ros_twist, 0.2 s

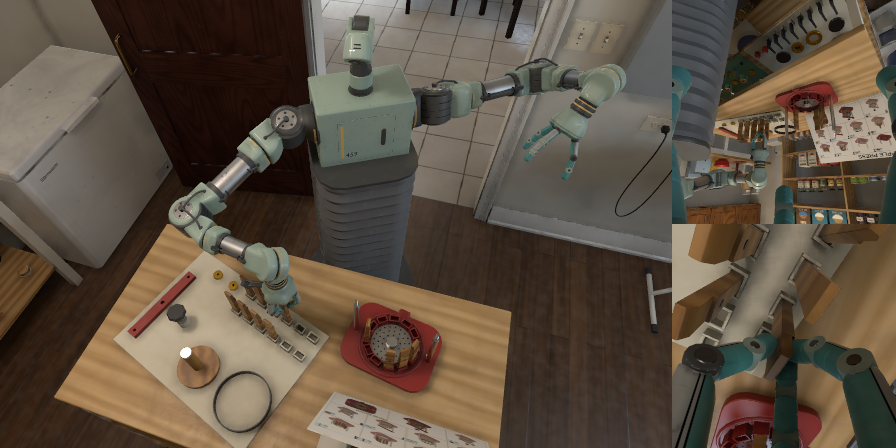R 438 -313 121, 0 0 -100, -69 72 0, 6, tips 0 -15 147, 7 6 144, -7 6 144. L 257 467 363, 22 -54 -82, 65 71 -29, 142, tips 0 82 147, 71 -41 147, -71 -41 147. Base. Camera 1009 -220 1279, -58 7 -81, 18 98 -4

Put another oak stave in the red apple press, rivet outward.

right_twist: {linear: {x: -0.002, y: 0.003, z: 0.092}, angular: {x: -0.01, y: -0.01, z: 0.04}}
right_gripper: {position: 0.000}
right_thumb: {thumb_x: 0.000, thumb_y: 0.002, thumb_z: -0.006}
right_index: {index_x: 0.002, index_y: -0.006, index_z: 0.001}
right_middle: {middle_x: -0.009, middle_y: -0.008, middle_z: 0.001}
left_twist: {linear: {x: 0.000, y: 0.000, z: 0.000}, angular: {x: 0.00, y: 0.00, z: 0.00}}
left_gripper: {position: 0.142}
left_thumb: {thumb_x: 0.000, thumb_y: 0.000, thumb_z: 0.000}
left_index: {index_x: 0.000, index_y: 0.000, index_z: 0.000}
left_middle: {middle_x: 0.000, middle_y: 0.000, middle_z: 0.000}
cmd_vel: {linear: {x: 0.000, y: 0.000}, angular: {z: 0.00}}
